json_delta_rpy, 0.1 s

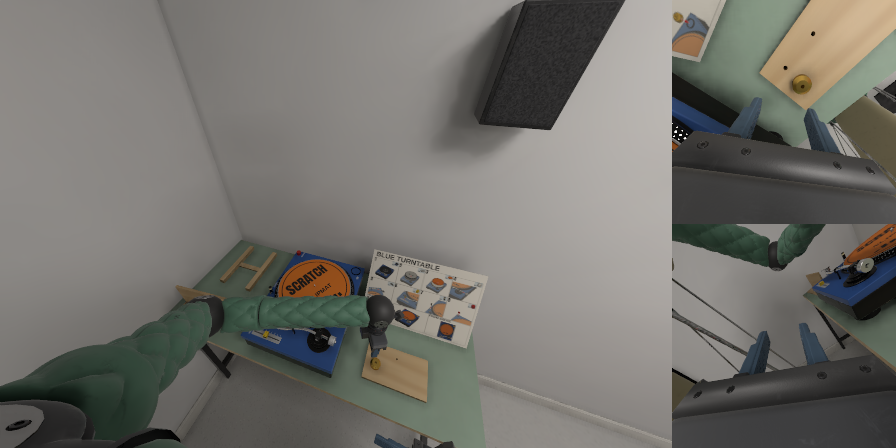R 225 -70 202, 24 97 0, 88 -22 -43, 42. L 502 -53 118, 0 1 -100, -96 -29 0, 60. Base. Head 9 39. Camera 141 11 926, 77 13 -63, 16 -99 0

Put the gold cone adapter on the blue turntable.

{"left": {"position": {"x": -6.6, "y": -5.5, "z": -10.4}, "rotation": {"roll": 0.1, "pitch": 0.0, "yaw": 0.7}}}
